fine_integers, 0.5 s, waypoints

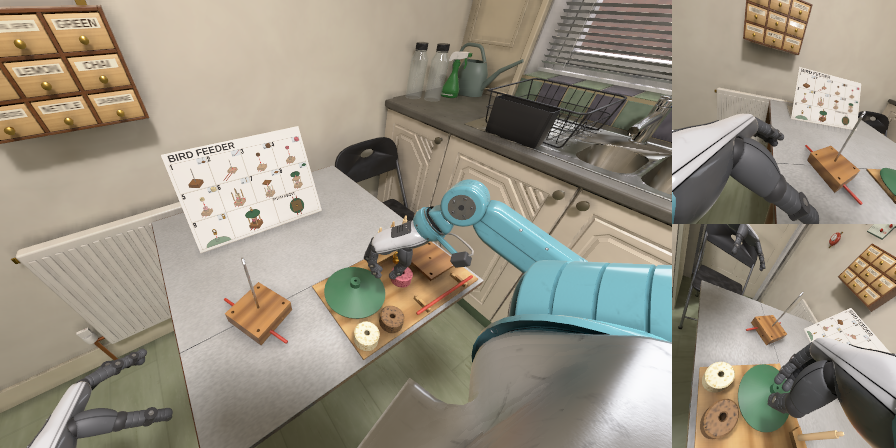R 324 -402 907, 1 1 -100, 86 52 1, 14, tips 15 32 125, 21 62 125, 4 61 125. L 453 32 895, 0 -82 -57, -100 0 0, 96, tips 15 12 123, 21 -106 124, 4 -106 125. Base. Head -45 41. Camera 130 -60 1368, 54 -54 -65, -70 -71 0
32355,-40218,90670,15419,27317,185,1445,1509,3207,12457,2071,6156,12545,368,6147,12496,45347,3240,89523,16445,-16396,8590,9600,1513,1201,12309,2121,-10567,12424,411,-10620,12530,0,0,0,-7822,7074

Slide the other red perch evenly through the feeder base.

25981,-46030,83262,22520,21875,60,1446,1506,3217,12457,2074,6150,12546,366,6141,12498,45347,3219,89534,16454,-16398,8587,9600,1513,1199,12309,2121,-10566,12424,411,-10620,12530,-1,-1,0,-7804,7081
